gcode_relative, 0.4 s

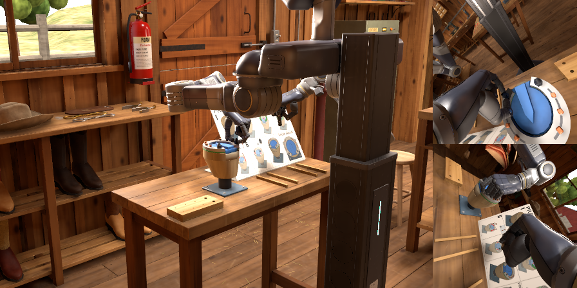R 370 -245 1018, 25 0 -97, 63 76 16, 0, tips 21 44 80, 17 48 125, 7 44 74, -10 40 66, -22 39 60. L 406 -47 966, 0 0 -100, 99 13 0, 8, tips 18 -30 107, 18 -62 108, 7 -45 63, -10 -43 56, -22 -42 51. Base. Camera -748 1137 1394, 71 -66 -25, -69 -73 -1

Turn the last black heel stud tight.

T2 G91 G1 X2.8 Y-0.2 Z-0.1 A-0.1 B0.2 C42.7 S12.5
T2 M100 (thumb) -1.0 -0.3 -0.9
T2 M100 (index) -1.0 -2.0 -0.1
T2 M100 (middle) 0.0 0.6 9.3
T2 M100 (ring) 0.1 2.3 6.2
T2 M100 (little) 0.4 2.4 6.7
